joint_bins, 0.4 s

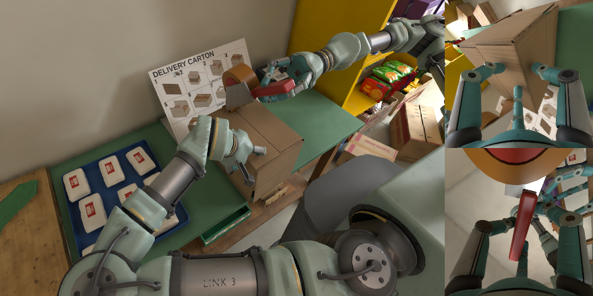R joints 105 33 -93 117 -18 10 -7, 412 115 383, -2 100 -9, -84 -6 -54, 55, tips 0 -11 144, 41 9 145, -39 37 146. L joints 108 70 -92 135 -94 71 157, 382 185 207, 23 -54 -81, -30 75 -59, 52, tips 0 33 147, 29 -19 147, -28 -18 147. Torso joints 274. Base. Camera 58 432 733, 55 -30 -78, -49 -87 -2

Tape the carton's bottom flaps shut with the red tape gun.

128 128 128 128 128 128 128 71 128 128 128 128 128 128 128 128 128 126 125 128 121 129 128 123 65 128 128 128 127 129 127 128 129 128 128 120 127 128
